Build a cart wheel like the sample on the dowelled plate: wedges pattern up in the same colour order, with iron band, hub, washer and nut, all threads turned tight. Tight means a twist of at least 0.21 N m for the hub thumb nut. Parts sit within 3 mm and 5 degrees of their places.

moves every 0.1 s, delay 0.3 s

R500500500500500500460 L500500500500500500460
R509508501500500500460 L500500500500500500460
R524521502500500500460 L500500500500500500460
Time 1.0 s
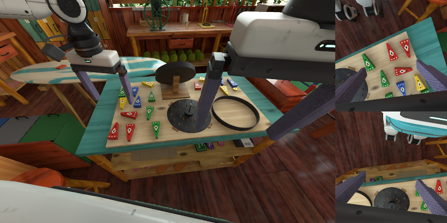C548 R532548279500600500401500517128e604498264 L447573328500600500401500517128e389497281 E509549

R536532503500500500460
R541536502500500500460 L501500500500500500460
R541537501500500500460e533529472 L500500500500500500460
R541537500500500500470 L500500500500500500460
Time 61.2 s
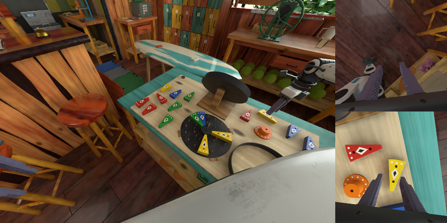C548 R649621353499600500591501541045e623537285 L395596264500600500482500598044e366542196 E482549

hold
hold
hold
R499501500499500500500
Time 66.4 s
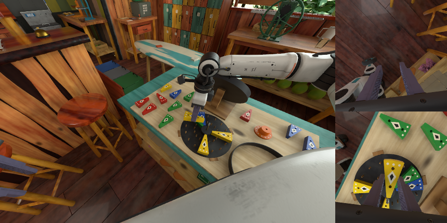C548 R532612335500600500534500594033e601532307 L395595264500600500482500598044e366542196 E482549

hold
hold
R500500500
hold
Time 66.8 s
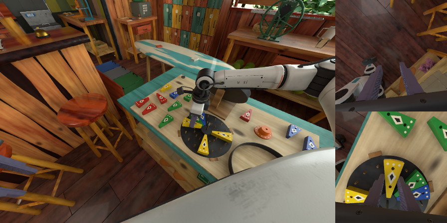C548 R532622335500600500534500594033e600537308 L395595264500600500482500598044e366542196 E482549

R500502500
R501505500
R501509500
R500511500
R500512500
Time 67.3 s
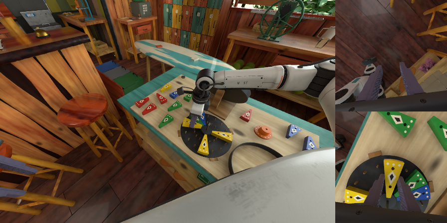C548 R532623335500600500534500594033e600537308 L395595264500600500482500598044e366542196 E482549

R500512500500500500511
R500508500
hold
hold
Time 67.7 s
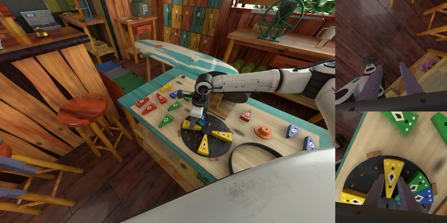C548 R532628335500600500534500594033e600539308 L395595264500600500482500598044e366542196 E482549

hold
hold
hold
hold
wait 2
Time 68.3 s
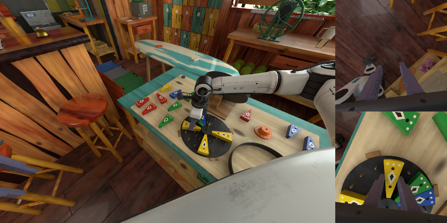C548 R532629335500600500534500594033e599540308 L395595264500600500482500598044e366542196 E482549

R500499500
R500489500
R500476500
R501462500
R505455500500498499492e508480495 Le500501500
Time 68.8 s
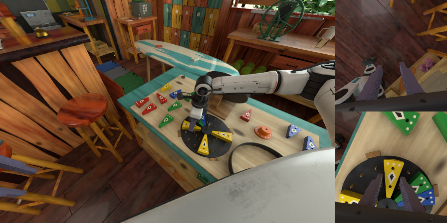C548 R532629335500600500534500594044e599540308 L395595264500600500482500598044e366542196 E482549

R520461500500493500500
R537474500499488500500
R548488500499485500500
R551497500500483499500
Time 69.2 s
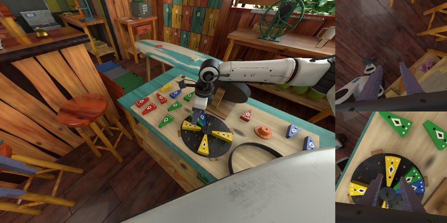C548 R534612335500600501532499595044e602534306 L395595264500600500482500598044e366542196 E482549

R552500500500482499500
R553501499500482499500
R553502500500483500500
R553504500500483500500
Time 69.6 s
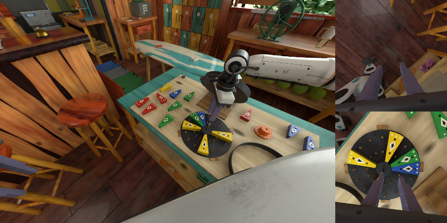C548 R555607335500600500509500600036e615532294 L395595264501600500482500598044e366542196 E482549

R553506500500482499500
R552507500500482499500
R552508500500483499500
R551510500500483499500
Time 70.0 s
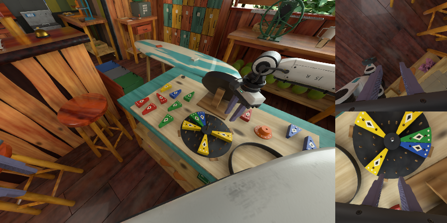C548 R578608335499600500483500598036e626534279 L395595264501600500482500598044e366542196 E482549

R551512500500483499500
R551512501500482499500e504503484
R551512503500482500500e502503489
R549512507500483500500e500501498
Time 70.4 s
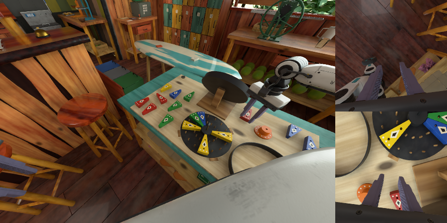C548 R601612334499600500458500591036e631535267 L395595264500600500482500598044e366542196 E482549

R540513521500486499500
R526512536501489499500
R510510545500493499500
R498507549e477500550
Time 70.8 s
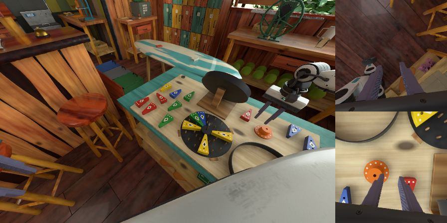C548 R623617337499600499436500577036e632536263 L395595264500600500482500598044e366542196 E482549

R493505541e477498542
R494502530
R496501516
R498501506
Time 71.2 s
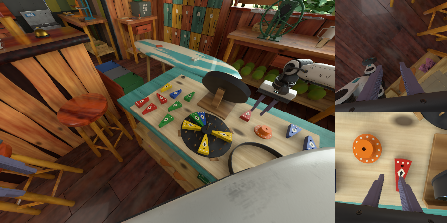C548 R627621356499600499430500571036e625536281 L395595264500600500482500598044e366542196 E482549

hold
hold
R500508500
R500517500
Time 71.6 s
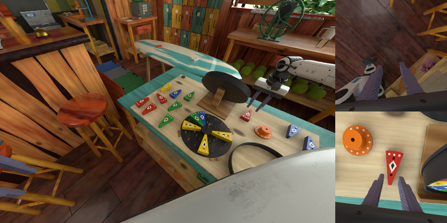C548 R626622362500600499430500571036e620536289 L395595264500600500482500598044e366542196 E482549

R500520500
R500517500
R500510500
hold
